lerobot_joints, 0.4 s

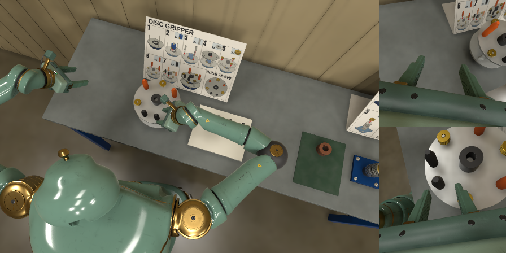R joints 91 51 -93 125 -113 57 -15, 418 -77 1014, 16 58 -80, 96 -28 0, 45. L joints 113 71 -103 119 -106 59 -5, 506 252 1109, 50 -41 -76, -63 -78 0, 66. Torso joints 350. Base. Camera 106 -219 2007, 28 3 -96, 13 -99 1
{"right_j1.pos": 90.5, "right_j2.pos": 50.9, "right_j3.pos": -93.2, "right_j4.pos": 124.7, "right_j5.pos": -112.6, "right_j6.pos": 57.2, "right_j7.pos": -15.1, "right_grip.pos": 41, "left_j1.pos": 113.4, "left_j2.pos": 71.1, "left_j3.pos": -102.5, "left_j4.pos": 119.0, "left_j5.pos": -106.4, "left_j6.pos": 59.3, "left_j7.pos": -5.3, "left_grip.pos": 60, "t1.pos": 350.3, "forward.pos": 0.0, "left.pos": 0.0, "turn_left.pos": 0.0}

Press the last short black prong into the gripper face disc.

{"right_j1.pos": 93.3, "right_j2.pos": 66.7, "right_j3.pos": -89.4, "right_j4.pos": 129.2, "right_j5.pos": -102.9, "right_j6.pos": 60.4, "right_j7.pos": -24.6, "right_grip.pos": 50, "left_j1.pos": 113.4, "left_j2.pos": 71.1, "left_j3.pos": -102.5, "left_j4.pos": 119.0, "left_j5.pos": -106.5, "left_j6.pos": 59.3, "left_j7.pos": -5.3, "left_grip.pos": 60, "t1.pos": 350.3, "forward.pos": 0.0, "left.pos": 0.2, "turn_left.pos": 0.0}
